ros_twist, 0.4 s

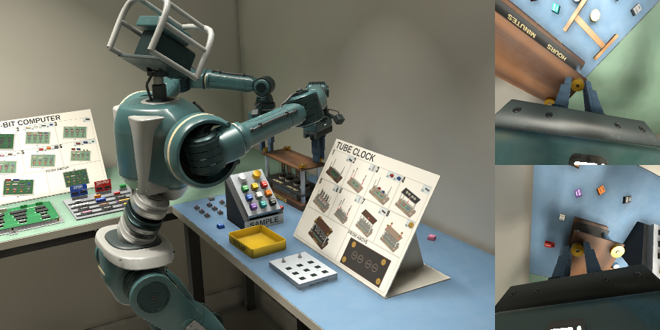R 547 31 956, 0 0 -100, -87 -49 0, 24. L 476 239 958, -1 1 -100, -43 90 1, 24. Base. Camera -531 -1579 1512, 44 85 -28, 88 -47 -5

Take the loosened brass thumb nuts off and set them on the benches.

right_twist: {linear: {x: 0.000, y: 0.001, z: 0.003}, angular: {x: 0.00, y: 0.01, z: 2.05}}
right_gripper: {position: 0.014}
left_twist: {linear: {x: 0.000, y: 0.001, z: 0.003}, angular: {x: 0.01, y: -0.01, z: 2.05}}
left_gripper: {position: 0.014}
cmd_vel: {linear: {x: 0.000, y: 0.000}, angular: {z: 0.000}}
